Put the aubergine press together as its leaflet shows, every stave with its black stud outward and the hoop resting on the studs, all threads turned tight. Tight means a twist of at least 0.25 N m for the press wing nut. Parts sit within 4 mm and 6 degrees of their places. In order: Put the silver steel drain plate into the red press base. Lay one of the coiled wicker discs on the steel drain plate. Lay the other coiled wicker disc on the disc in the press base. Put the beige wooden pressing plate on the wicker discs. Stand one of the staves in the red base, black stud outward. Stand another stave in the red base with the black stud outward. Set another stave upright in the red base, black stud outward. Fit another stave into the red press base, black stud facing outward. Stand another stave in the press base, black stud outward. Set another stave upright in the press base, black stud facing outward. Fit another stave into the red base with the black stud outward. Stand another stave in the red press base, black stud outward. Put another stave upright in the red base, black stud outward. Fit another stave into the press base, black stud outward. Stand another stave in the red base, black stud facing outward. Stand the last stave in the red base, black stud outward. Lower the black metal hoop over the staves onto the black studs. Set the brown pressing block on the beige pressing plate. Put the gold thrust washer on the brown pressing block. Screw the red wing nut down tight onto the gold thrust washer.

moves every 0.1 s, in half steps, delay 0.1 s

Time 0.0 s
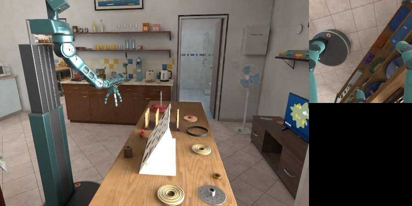C516 R406621679500600500599500489148t500416653i573542653m427542653e387565623

hold
R517498503505498496500t500506500i495497500m505497500
R542496512515498491500t500512500i490494500m510494500
R573490515524494484500t500511500i490494500m510494500
R599480515530488479500t500509500i491495500m509495500
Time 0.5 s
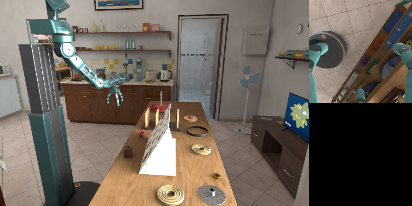C516 R412621681504600507599496490134t500425653i565538653m435538653e388565622

R616468507535480475500t500506500i491495500m509495500
R623458500535476470500t500505500i491495500m509495500
R623452488532472468500t500505500i491495500m509495500
R623448481529470466500t500507500i491495500m509495500
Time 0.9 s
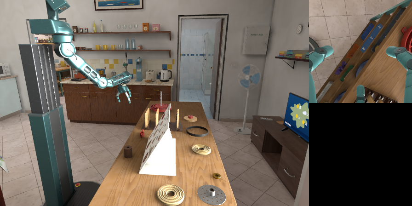C516 R440612682522591536597475505110t500434653i553531653m447531653e398562617

R621448472527468465500t500508500i491495500m509495500
R620450467523466463500t500508500i490494500m510494500
R618452459519466458500t500508500i490494500m510494500
R616452450517464454500t500508500i490494500m510494500
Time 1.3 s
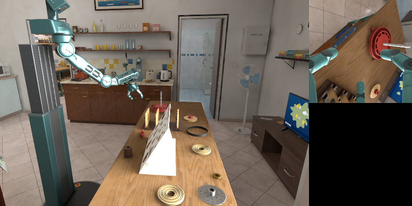C516 R467600676533575558583448520086t500444653i542524653m458524653e408558610

R610454437513462454500t500508500i490494500m510494500
R605456427508460453500t500509500i490494500m510494500
R597458417503460450500t500512500i495497500m505497500
R589462407499460450500t500512500i495497500m505497500
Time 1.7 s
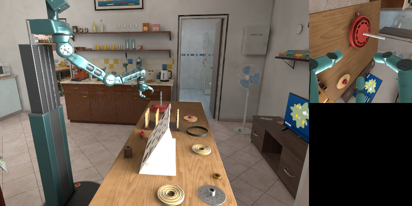C516 R490591661537558573552422536062t500455653i531518653m469518653e417554601

R581464397493460451500i499499499m501499499
R572466389487460454500t500509497i486492495m514492495
R564468384481460455500t500503500i499499500m501499500
R554472380477462457500t500507498i493496498m507496498
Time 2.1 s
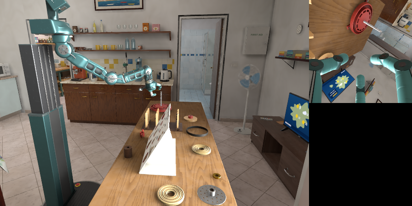C516 R505583638533552579510415552042t500466651i523513650m477513650e424549589

R547474376473462460500t500501501i506503502m494503502
R539476374470464462500
R534480370465466466500t500498501
R530482370463466469500
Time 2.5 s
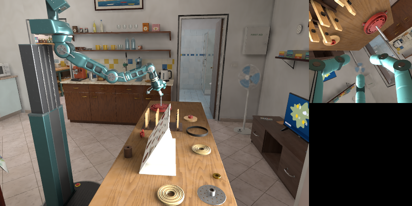C516 R513579614528559576476428565048t500467652i527516652m473516652e428546580

R522486375465468473500
R517488383464472478500
R513492393467476481500
R512492399467480484500
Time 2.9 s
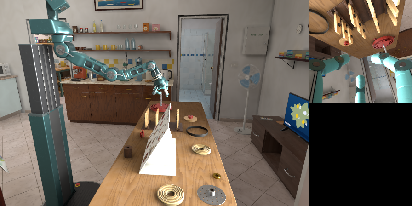C516 R518576585524574563447456572050t500467652i529517652m471517652e431540567

R508494394466480486500
R506494381462478485500
R506494371458478488500
R503494367455478488500
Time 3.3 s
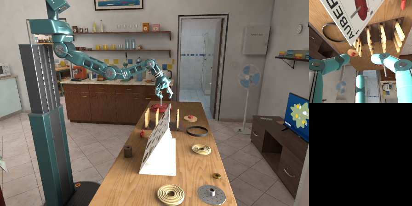C516 R520575559523587545432482571050t500467652i529517652m471517652e431536559

R504494370455478488500
R501494378456480491500
R500494396461482494500
R497496418470486495500
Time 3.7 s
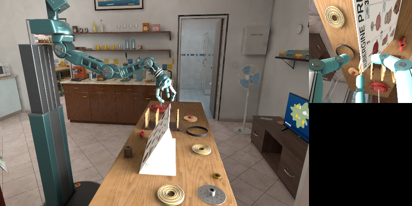C516 R520574533524595520421507561050t500467652i529517652m471517652e431534551

R498498447479492496500
R499500478
hold
hold
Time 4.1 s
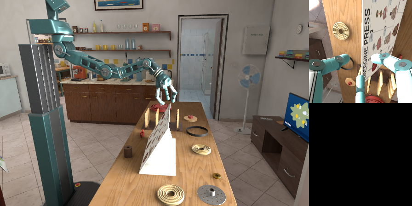C516 R520574525525596512419514558050t500467652i529517652m471517652e430534549

hold
hold
B500500497
B500500488
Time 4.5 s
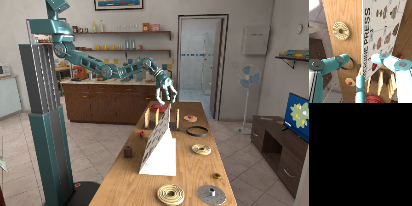C516 R520574525525596512420514558050t500467652i529517652m471517652e430534549

B499500475
R499500497 B499500462
R497498493 B499500452
R497498493 B499500443
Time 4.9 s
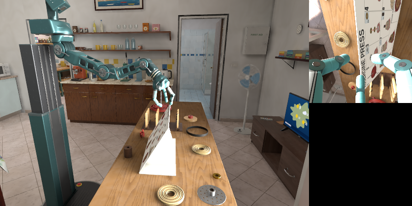C516 R513574507526596509426514566050t500467652i529517652m471517652e426534540

B498500435
B498500429
R498498499 B498500424
B498500421
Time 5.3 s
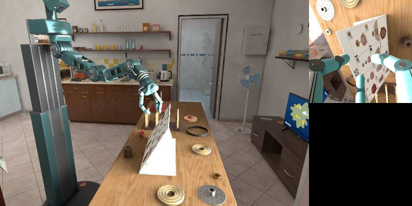C516 R494574472527596504441514579050t500467652i529517652m471517652e416534522

B498500421
B498500423
B498500426
B498500431
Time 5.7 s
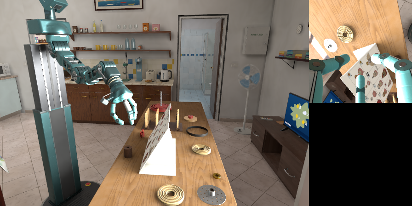C516 R465574438527596497461514591050t500467652i529517652m471517652e400534505

B499500439
B499500449
R503500502 B499500459
B499500470
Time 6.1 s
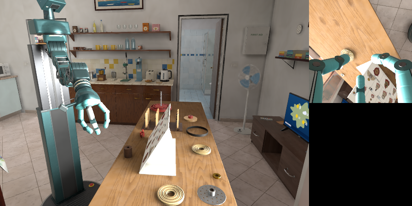C516 R441574419527596493475514596050t500467652i529517652m471517652e388534495

R503500502 B499500482
R503500502 B501500492
R505500503 B507500492
B516500482
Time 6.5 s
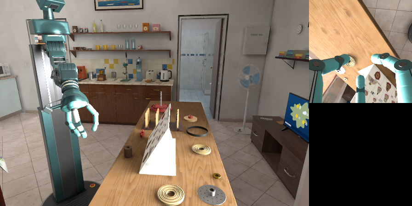C516 R435573415526596492479514597050t500467652i529517652m471517652e385534493

R500504496 B526499468
B535499456
B544498446
R500504493 B551497437
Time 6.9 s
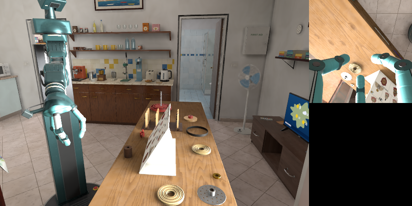C516 R424574393525596489491514599050t500467652i529517652m471517652e383534476

R499502494 B557496430
R498500496 B560496427
R497500498 B563496424
B564495422
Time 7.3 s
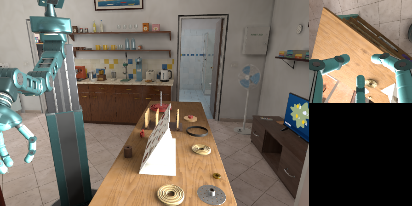C516 R396574356522596484513514598050t500467652i529517652m471517652e375534447

B563495422
B560496427
B556496433
B550497438
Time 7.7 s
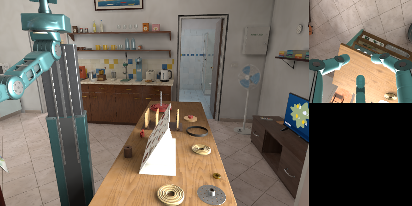C516 R365574329518596480532514594050t500467652i529517652m471517652e364534426

R500496504 B543497447
B535498458
R501496506 B525499470
R504496505 B515499483
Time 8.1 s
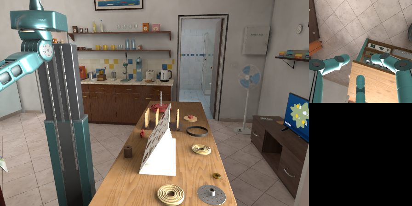C516 R336574312515596477546513588050t500467652i529517652m471517652e348534405

hold
R506494506 B501499502
B501499509
B502499517
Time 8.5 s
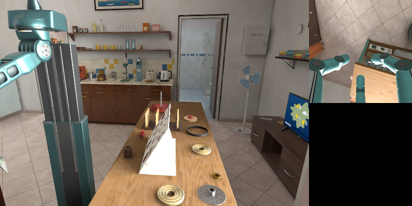C516 R336574311515596477547514587050t500467652i529517652m471517652e348534404

B503499526
R502504497 B504499534
R504502498 B506499541
B506499548
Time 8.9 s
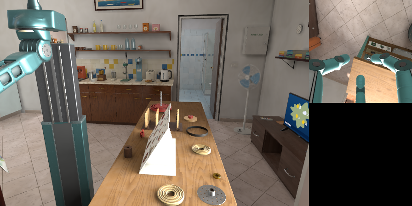C516 R352574308517596478539514591050t500467652i529517652m471517652e355534402

B507499555
R503498502 B507500560
B508500566
B509500571
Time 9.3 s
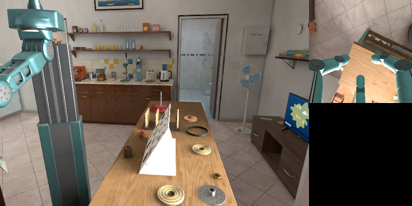C516 R389574307520596482522514597050t500467652i529517652m471517652e376534399

B510500576
R503500499500498500500 B510500580
B510500584
B511500586
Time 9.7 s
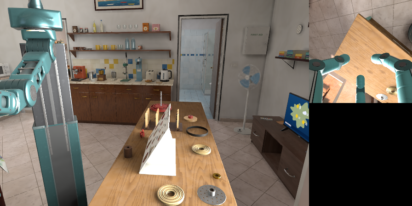C516 R432574313524596487499514599050t500467652i529517652m471517652e399534400

B511500588
B511500590
B511500591
B511500590
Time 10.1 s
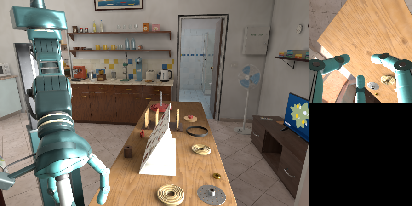C516 R478574332527596493474514596050t500467652i529517652m471517652e424534408

B511500589
B511500587
B511500585
B511500582
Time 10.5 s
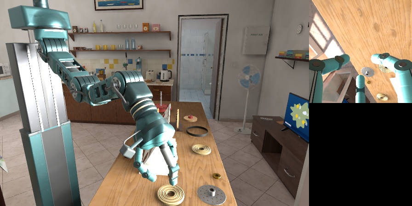C516 R516574361527596500452514587050t500467652i529517652m471517652e445534422

B510500579
B509500574
B509500569
R497498501 B508500563
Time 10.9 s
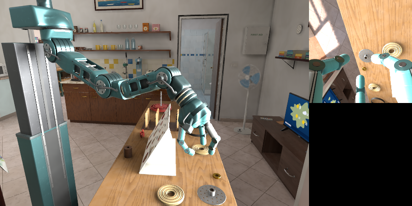C516 R543574393527596506435514574050t500467652i529517652m471517652e461534437

B507500557
R498500499 B507500550
B506499542
R498500496 B505499536
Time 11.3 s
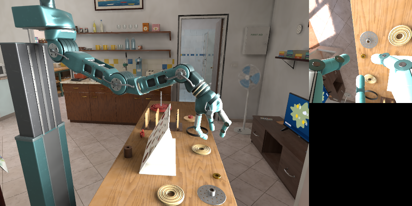C516 R557574418526596510424514564050t500467652i529517652m471517652e469534450

B504499528
B503499520
R499500497500502500500 B502499512
hold
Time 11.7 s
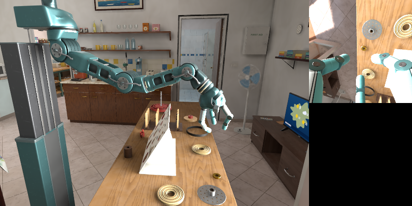C516 R562574430525596511421514559050t500467652i529517652m471517652e472534456

R499498497
hold
hold
hold
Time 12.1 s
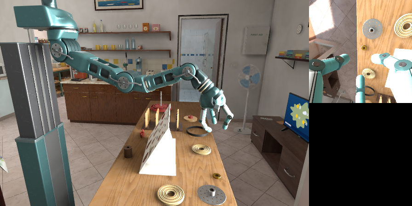C516 R562574430525596511421514559050t500467652i529517652m471517652e473534456

hold
B500500500
R500502500
R500510500e500510500
R500520500e500520500
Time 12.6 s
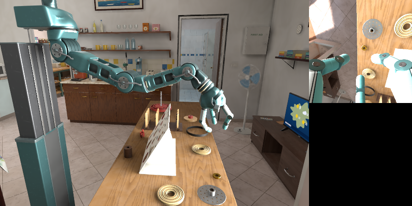C516 R562574429525596511421514559050t500467652i529517652m471517652e473534455

R500530500e500530500
R500536500e500538500
R500544500e500544500
R500552500e500548500
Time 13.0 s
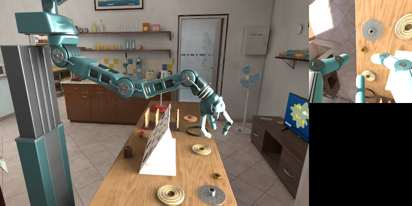C516 R562583429525596511421514559050t500467652i529517652m471517652e472542455

R500554500e500548500
R500552500e500548500
R500548500e500546500
R500546500e500546500
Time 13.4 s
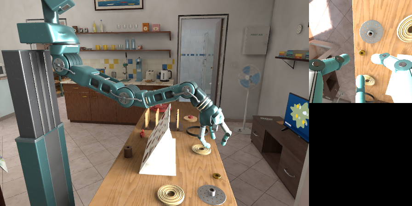C516 R562593429525596511421514559050t500467652i529517652m471517652e472550455

R500544500e500546500
R500544500e500546500
R500544500e500546500
R500544500e500546500
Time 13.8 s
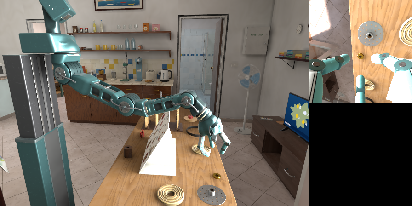C516 R562602429525596511421514559050t500467652i529517652m471517652e472560456

R500544500e500546500
R500544500e500546500
R500544500e500546500
R500546500e500546500
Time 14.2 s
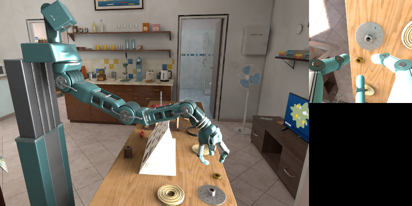C516 R562612429525596511421514559050t500467652i529517652m471517652e472570455

R500546500e500546500
R500546500e500546500
R500548500e500546500
R500546500e500546500
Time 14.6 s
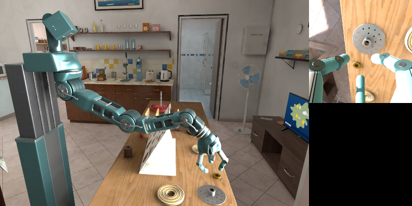C516 R562623429525596511421514559050t500467652i529517652m471517652e472582455

R499544502e500546500
R500542500e500544500
R500540500e500544500
R500534500e500542500
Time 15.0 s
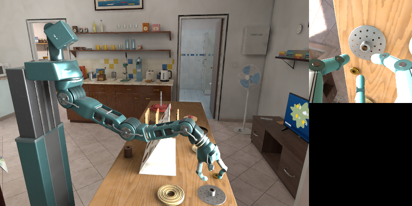C516 R562633429525596511421514559050t500467652i529517652m471517652e472591455

R500524500e500532500
R500516500e500518500
hold
hold
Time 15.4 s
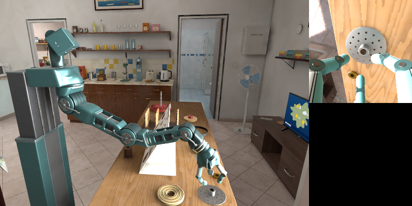C516 R562636429525596511421514559050t500467652i529517652m471517652e473596455

R498506499
R500528496
R501548491
R502538494
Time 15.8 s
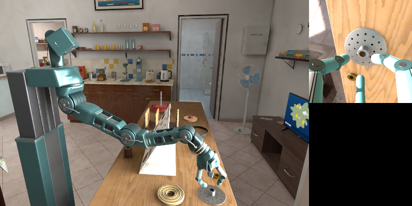C516 R562640429525596511421514559050t500467652i529517652m471517652e472596455

R501516498
hold
hold
R498516499
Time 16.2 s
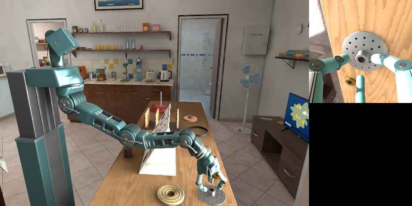C516 R562643428525596511421514559050t500467652i529517652m471517652e472597455

R497532498
R497540498
R498536499
R500522500
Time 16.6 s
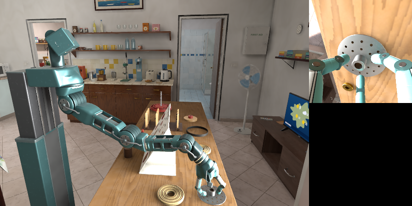C516 R562650428525596511421514559050t500467652i529517652m471517652e471598455

R500508500
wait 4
R500504500
hold
hold
Ri502501501
hold
Rt500502500i499500501m502499500
R502504501t500508500i494497501m507496500
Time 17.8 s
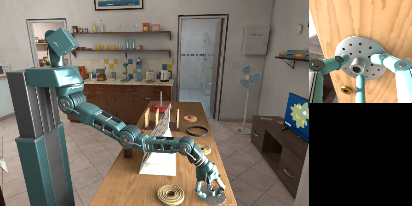C516 R562651428525596511421514559049t500467652i528516652m471516652e471598455

Rt500512500i490494500m510494500
Rt500512500i490494500m510494500
Rt500512500i490494500m511494500
Rt500502499i498499499m504498498
